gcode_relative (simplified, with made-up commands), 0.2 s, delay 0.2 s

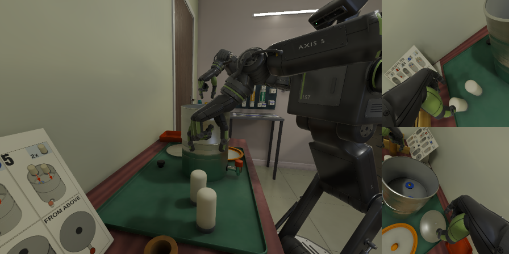R 441 -304 317, 0 0 -100, 98 18 0, 27, tips 15 18 124, 15 76 125, 7 44 74, -10 40 66, -21 39 59. L 605 112 208, 0 6 -100, -94 35 2, 41, tips 15 -9 124, 15 -85 126, 6 -44 74, -10 -40 66, -21 -39 60. Base. Camera 766 503 359, -28 -93 -23, -96 28 1

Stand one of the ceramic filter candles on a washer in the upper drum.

T1 G91 G1 X0.1 Y0.5 Z0.1 A0.0 B0.0 C0.0 S26.7
T2 G91 G1 X3.3 Y12.5 Z-20.2 A-0.9 B0.1 C2.3 S40.9
